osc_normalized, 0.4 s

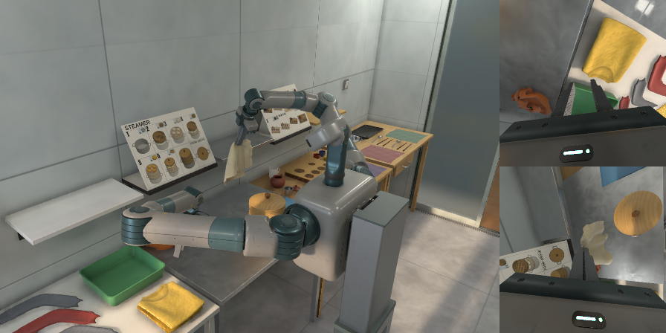R 660 -223 504, 46 -14 -88, -81 35 -48, 2. L 589 223 177, 22 12 -97, -50 87 0, 40. Base. Camera -455 1052 1126, 58 -71 -40, -77 -64 1

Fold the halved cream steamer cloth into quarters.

[0.136, -0.300, 0.100, -0.071, -0.138, 0.172, 1.00, 0.000, -0.002, 0.001, 0.000, 0.000, 0.000, 0.38, 0.000, 0.000, 0.000]
